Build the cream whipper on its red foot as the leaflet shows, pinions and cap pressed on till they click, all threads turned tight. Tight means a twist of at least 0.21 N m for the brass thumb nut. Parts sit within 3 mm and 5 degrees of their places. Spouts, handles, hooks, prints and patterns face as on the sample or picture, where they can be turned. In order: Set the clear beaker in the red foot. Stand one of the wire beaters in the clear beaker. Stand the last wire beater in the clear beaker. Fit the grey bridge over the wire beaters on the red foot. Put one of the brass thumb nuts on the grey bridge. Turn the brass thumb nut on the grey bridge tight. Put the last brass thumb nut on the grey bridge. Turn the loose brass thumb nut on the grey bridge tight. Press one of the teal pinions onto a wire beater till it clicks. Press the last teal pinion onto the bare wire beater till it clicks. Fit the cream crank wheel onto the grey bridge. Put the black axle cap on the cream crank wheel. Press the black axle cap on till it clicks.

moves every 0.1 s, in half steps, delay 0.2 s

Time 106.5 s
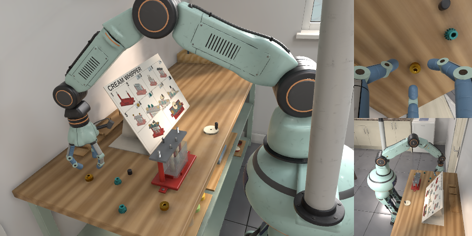C529 R419636426502600500498500400056t500464646i531518647m469518646e488524414

R500500500
hold
R500502500t500504500i496497500m504497500
R499512497
R497524496t500504500i495497500
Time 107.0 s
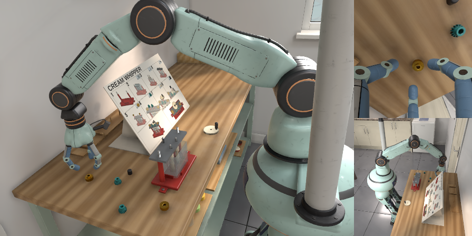C529 R417636426501600500499500400056t500464646i531518647m469518646e487525414

R495534496t500500501i499500500m501500500
R495540496499500502500t500504499i494496498m506497498
R497536496t500503500i498499500m502499500
R501524498t500506498i492496497m507496498
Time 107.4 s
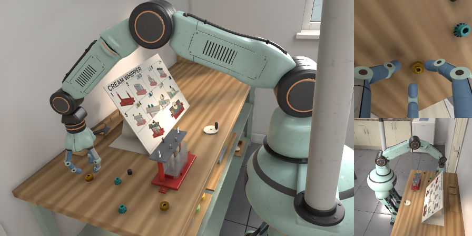C529 R416642425501600500499500400047t500468647i527515647m473516646e485530414

R501514498t500499501i501501501m499501501
Rt500499501m498501501
hold
hold
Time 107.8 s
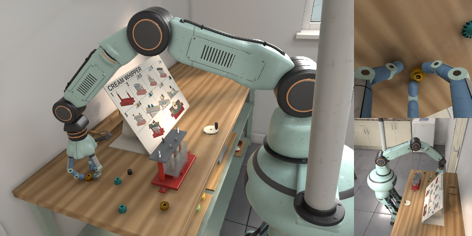C529 R416647425501600500499500400038t500472646i522513646m477514646e484532414

hold
R500502500
R500504500
R500506500
R500506500
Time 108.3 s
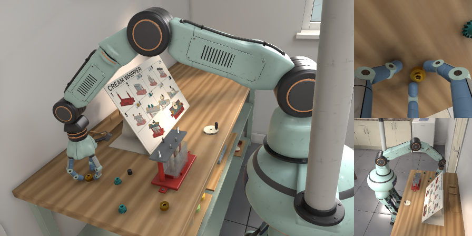C529 R416647425501600500499500400042t500471647i525514647m475515646e484532414

R500500500
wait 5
Rt500505500i496497500m504498500
Rt500506500
Rt500506500i495497500m504497500
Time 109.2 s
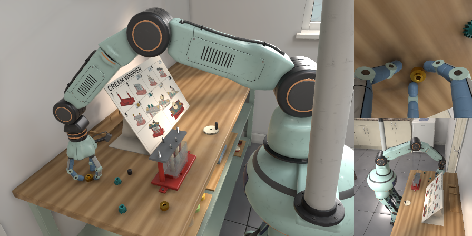C529 R416647425501600500499500400041t500472647i524514647m475514646e484532414

Rt500505500i495497500m504497500
Rm504497500
Rt500502499i498499499m502499499
Rt500504498i494497497m506497497
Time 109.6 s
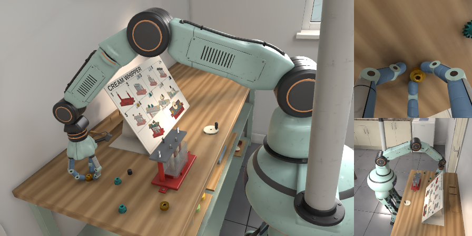C529 R416647425501600500499500400029t500479647i520511647m479511647e484532414

Rt500505497i491495496m508496496
hold
Rt500502499i492497497
hold
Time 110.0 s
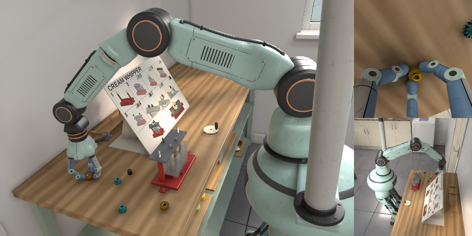C529 R416647425501600500499500400023t500484644i519508646m480509646e484532414

hold
R500496500507502499500
R499492497513502500500
R500490496521500499500
R500492496528500498500
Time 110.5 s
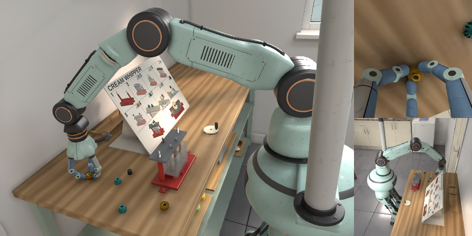C529 R416647425501600503498503400023t500484644i519508646m480508646e484531413

R499492493534500499500
R499492493536498500500
R499494493538498501500
R502496492538500501500
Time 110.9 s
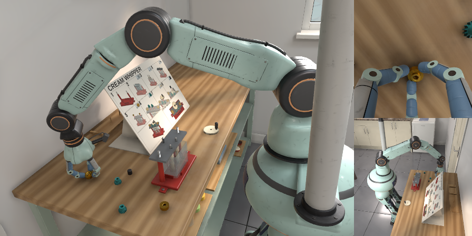C529 R416645425502597524499524403023t500484644i519508646m480508646e483531405

R500496491538500501500
R499498493538500499500
R501500494538500499500
R501500494538500501500
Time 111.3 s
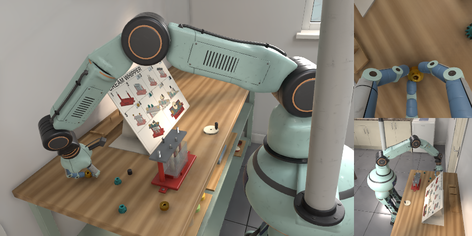C529 R416643424502586550499550414023t500484644i519508646m480508646e481535396

R501502494538500501500
R501504494536500500500
R498504495536500500500
R498504495534498499500
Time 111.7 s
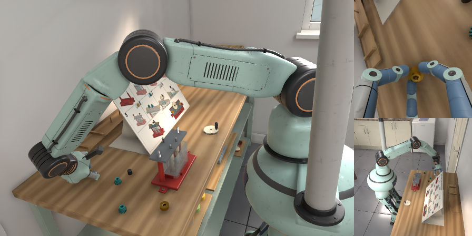C529 R416643424502569572499572431023t500484644i519508646m480508646e479544388

R500504496525498499500
R501502498518500500500
hold
hold
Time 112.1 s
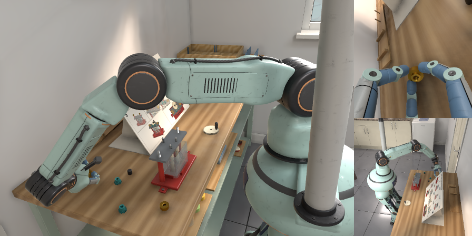C529 R416643423502552585500585448023t500484644i519508646m480508646e478553383

R501500498502500501500
R501504498
R500506500
hold
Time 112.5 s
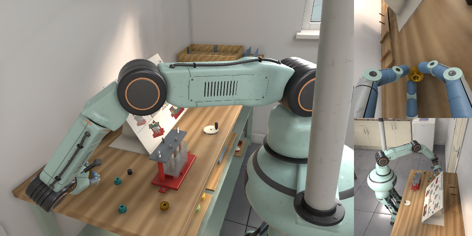C529 R416643423502550587500587450023t500484644i519508646m480508646e478554383

R500504500
R501506498
R501506498
R499504497
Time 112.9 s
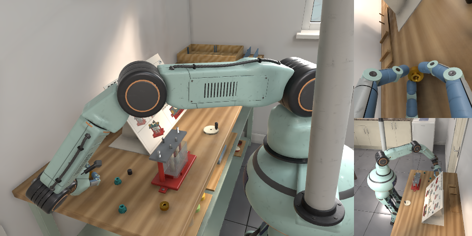C529 R416644423502550587500587450023t500484644i519508646m480508646e478555383

R501504498
R501504498
R500500500m507500498
hold
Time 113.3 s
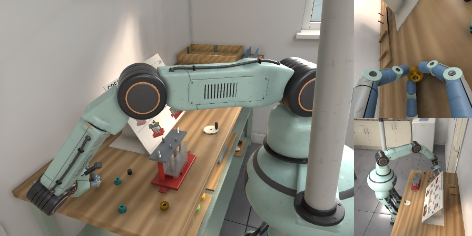C529 R416645423502550587500587450022t500484644i519507646m480507645e478556382

hold
hold
hold
hold
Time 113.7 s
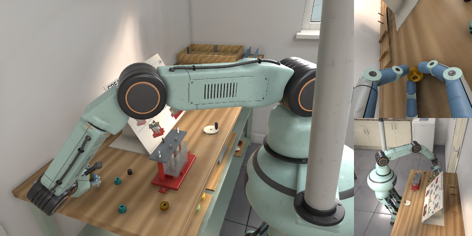C529 R416645423502550587500587450023t500484644i519507646m480508645e478556382

hold
R498502499498500499500
R500502496494500499500
R501502494491498500500t500501500
R499502493488498501500i493500498
R500504491487500500500
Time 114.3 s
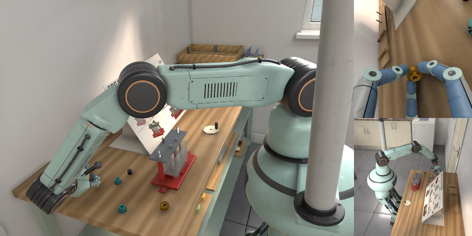C529 R416645422501553585500585447023t500483644i519507646m480508645e478554383

R500502491485502499500t500503499i494500498m506499498
R501502494489500499500t500505498i497498498m503499499
Rt500505498i500498499m500498500
R500504500498500499500t500503499i499500500m501500500
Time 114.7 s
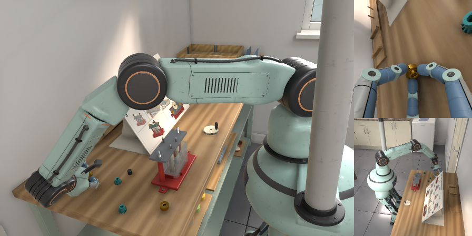C529 R416645420501560580500580440019t500481645i514508644m485508644e479550384

hold
hold
R499502497
R499502493
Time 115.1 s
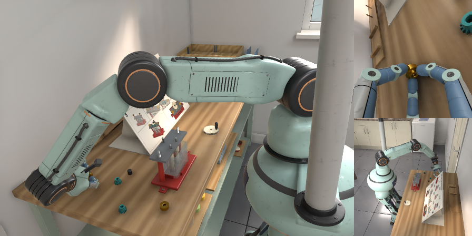C529 R416645420501561580500580439019t500481646i513508644m485508644e479550384

R498500490
R498500490
R501500489t500504499i499499499m502499499
R501500489
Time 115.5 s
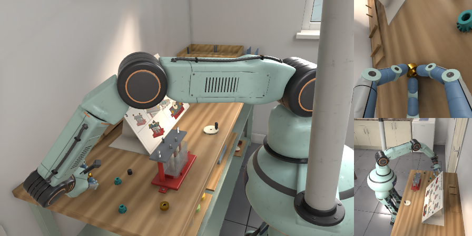C529 R416645418501561579500580439018t500481645i513508644m486508644e479550383

R500500491m502499500
Rt500497501i505503503m496503503
Rt500496502
hold
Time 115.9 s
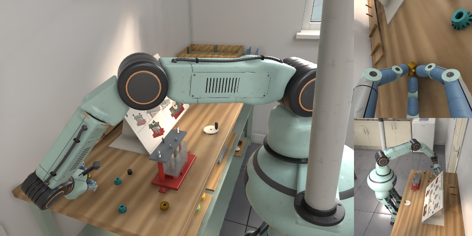C529 R416645416501561579500579439016t500482645i513508644m486508644e479550381

R500500500
hold
hold
Rt500501500
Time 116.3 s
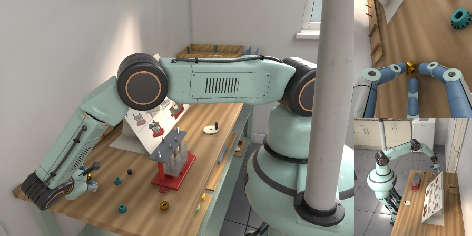C529 R416645416501561579500579439025t500479647i517510646m483510646e479550381

hold
R499500497t500501499
R499502493t500501499
R500502491t500501499
R500502491
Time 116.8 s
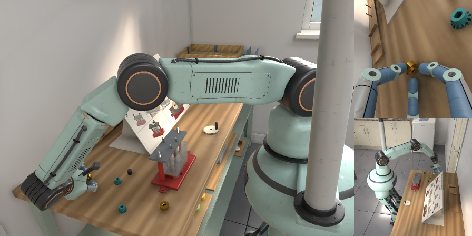C529 R416645415501561579500579439024t500479647i517510646m483510646e479550381

R500502491t500501500
R501502489
R499500488
R500498487
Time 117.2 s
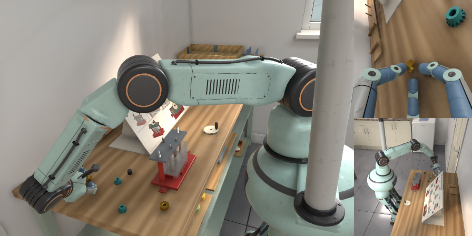C529 R416645413501561580500580439024t500480646i517510646m483510646e479551380

R501494485
R500492487
R499494493
hold
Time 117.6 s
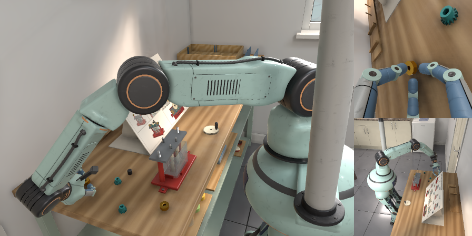C529 R416644410501561579500579439024t500480646i517510646m483510646e479551378

hold
R500496500t500498500i501501500m499501500
R500484500t500486500i512507500m488507500
R500472500498500499500t500481500i516509500m484509500
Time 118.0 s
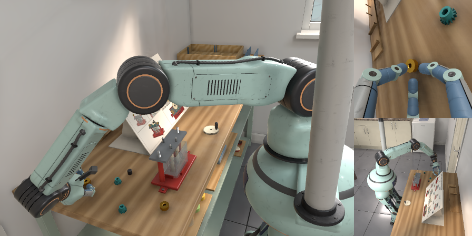C529 R416644410501561579500579439024t500480646i517510646m483510646e479550378

R500472500492498498500
R499480502483498498500
R501486503473498496500
R500484504467496495500
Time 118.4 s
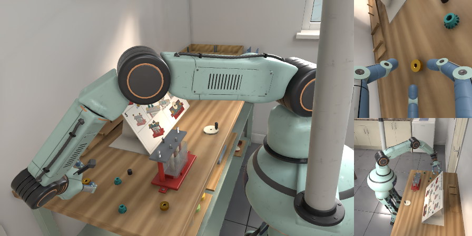C529 R416639410501566575502575434059t500462646i532519647m468519647e481543380

R498482504464494496500
R499482506464494496500
R500490509464494496500
R500494513462494495500
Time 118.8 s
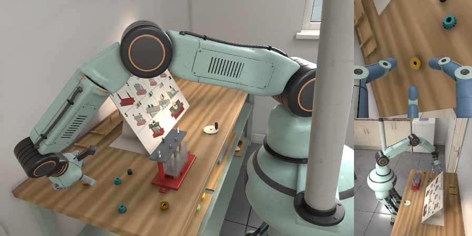C529 R416636410501582557507557418061t500461646i533519647m467519646e483532387

R498496517462492497500
R498498517462492497500
R500496518463492498500
R501494516463494498500
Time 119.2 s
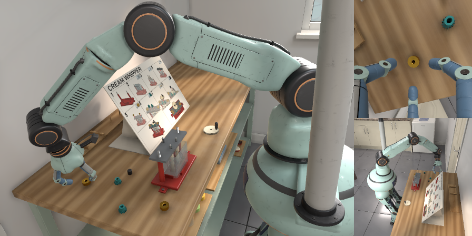C529 R416635413501595531513531406061t500461646i533519647m467519646e485525397

R501494516465494499500
R499498515470494498500
R500502513478494500500
R499504511486496502500
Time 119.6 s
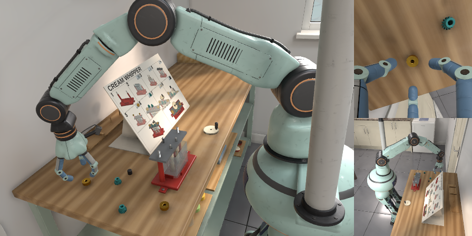C529 R416634415501600507518506402061t500461646i533519647m467519646e487523406

R499502506493498501500
R499502502
hold
hold
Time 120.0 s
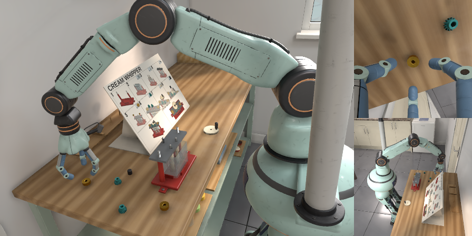C529 R416635416501600500520500402061t500461646i533519647m467519646e487524409

R500512500t500505500i496497500m504498500
R500526500
R501540498t500505500i496498500m504498500
R503544499t500505500i496498500m504497500
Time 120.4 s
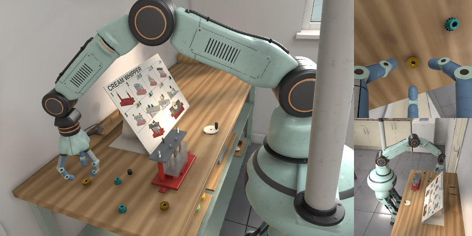C529 R416638416501600500520500402055t500465646i531517647m469518646e486525409

R503540499t500505500i496498500m504497500
R500530500t500505500i496498500m504498500
R500516500t500504500i496498500m504498500
Rt500504500i496498500m504498500
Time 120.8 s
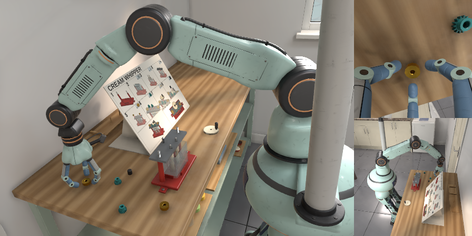C529 R416646416501600500520500402044t500471646i526515647m474515646e484530409

Rt500504500i496498500m504498500
Rt500504500i496498500m504498500
Rt500504500i496497500m504498500
Rt500504500i496497500m504497500
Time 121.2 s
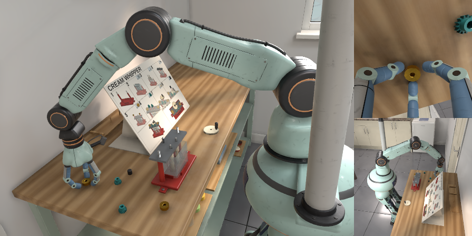C529 R416647416501600500520500402034t500476646i522513647m478513646e484531410

Rt500504500i496497500m504497500
Rt500505500i496498500m504497500
Rt500505500i496498500m504498500
Rt500502499i496498498m504498498
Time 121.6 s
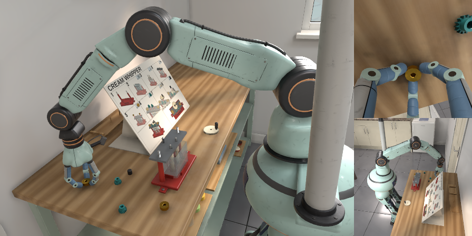C529 R416647416501600500520500402024t500481647i518510647m482510647e484531410

R500498500t500508496i488493494m512493494
R500484500t500514493i481489489m518489489
R504464500500498500500t500516492i480489488m520488488
R522448500500492500500
R541440498500484500500
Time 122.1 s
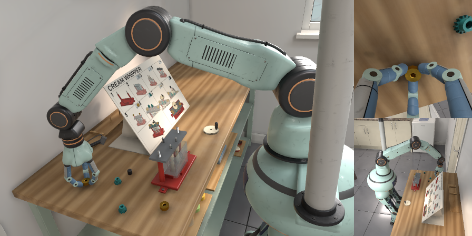C529 R416644416501600500520500402021t500482646i516508646m483509646e485528409

R555440498500474500500t500514493i481491489
R559450498501468498500
R563454498499466497500
R567456495498466499500
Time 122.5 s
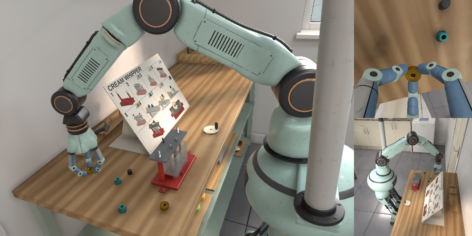C529 R425632416500600500534500406021t500482646i516508646m483509646e493513409

R571460497500466500500
R571462497501464498500
R572464495499464497500
R573466496499464497500
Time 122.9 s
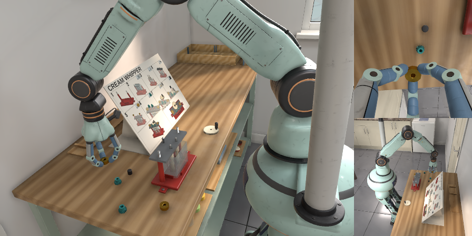C529 R440623415500600500557500418021t500482646i516508646m483509646e505499408

R575468497501464498500
R576470495501464498500
R578472496498464499500
R575474497498466499500
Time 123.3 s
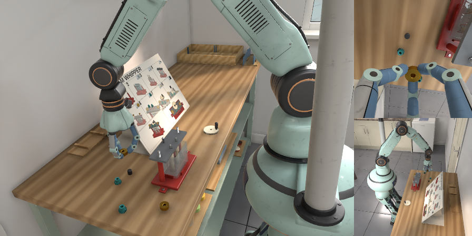C529 R457616414500600500577500437021t500482646i516508646m483509646e517489407

R573480496501472498500
R569486496501478498500
R555496498501486498500
R536506500498494499500
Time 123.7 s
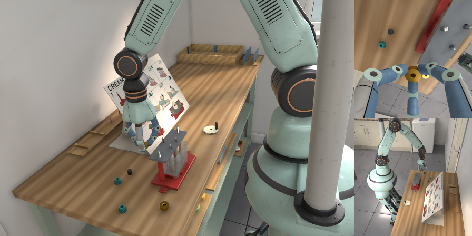C529 R473611413500600500590500456021t500482646i516508646m483509646e530481406

R516506499498498499500
hold
R500500500501500498500
hold
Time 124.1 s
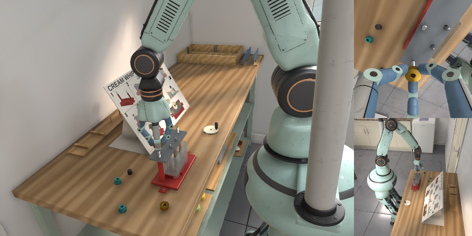C529 R480611413500600499592499461021t500482646i516508646m483509646e533480406

hold
hold
R500504500
R500510500i481492490m520488488
R499512502
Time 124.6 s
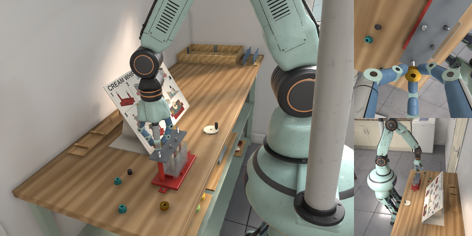C529 R480611413501600500592499461021t500482646i516508646m483509646e532481406

R499512502
R499510502
R500510500
R500512500
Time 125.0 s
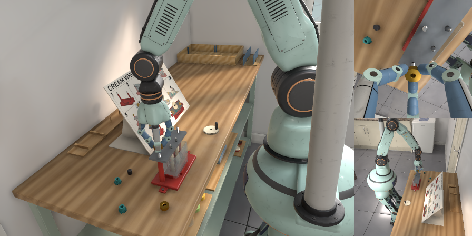C529 R479614413501600500592499461021t500482646i515509646m483509646e530482407

R500512500
R500512500
R500510500
R502512501
